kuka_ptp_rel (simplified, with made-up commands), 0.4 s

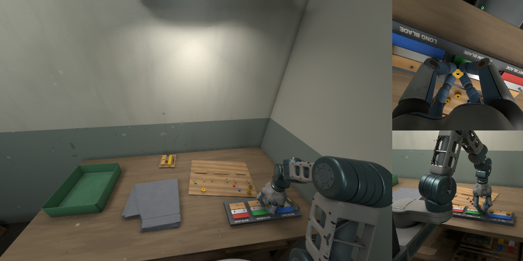R joints 87 -67 19 123 0 37 -85, 371 -278 58, 0 0 -100, 42 91 0, 17, tips 0 -17 156, 18 0 156, 0 19 157, -18 0 157. Torso joints 577. Base. Camera 29 152 772, 85 -10 -52, -12 -99 0

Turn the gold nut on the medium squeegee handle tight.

PTP_REL {A1 -4.93, A2 5.90, A3 -2.01, A4 3.46, A5 0.20, A6 -1.63, A7 47.71}
GRIP(2.3)
